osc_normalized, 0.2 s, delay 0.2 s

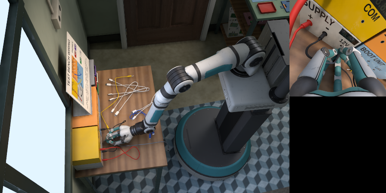R 778 165 818, 92 9 -38, -3 -96 -29, 6, tips 0 -10 146, 11 -4 146, 8 10 146, -6 9 146, -9 -3 146. Base. Camera 628 781 2360, -5 -49 -87, -99 11 0

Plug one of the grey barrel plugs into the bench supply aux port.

[0.031, 0.000, 0.003, 0.012, -0.046, 0.037, 1.00, 0.000, 0.000, 0.000, 0.000, 0.000, 0.000, 0.000, 0.000, 0.000, 0.000, 0.000, 0.000, 0.000, 0.000, 0.000, 0.000, 0.000, 0.000]
